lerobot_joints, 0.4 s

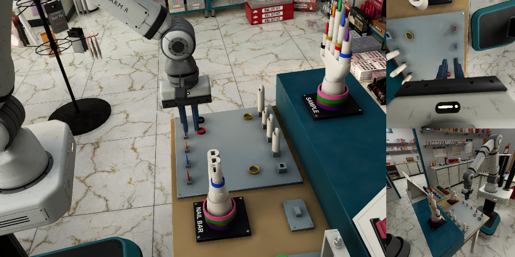R joints 9 18 116 0 46 89, 506 -69 120, 0 0 -100, -99 14 0, 15. Torso joints 421. Camera 430 -781 649, 9 79 -60, 97 -20 -12
{"j1.pos": 8.9, "j2.pos": 17.9, "j3.pos": 115.9, "j4.pos": 0.3, "j5.pos": 46.3, "j6.pos": 89.0, "grip.pos": 13, "t1.pos": 421.4}

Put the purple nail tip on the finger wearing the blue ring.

{"j1.pos": -1.5, "j2.pos": 22.1, "j3.pos": 119.8, "j4.pos": 0.2, "j5.pos": 38.2, "j6.pos": 99.4, "grip.pos": 13, "t1.pos": 421.4}
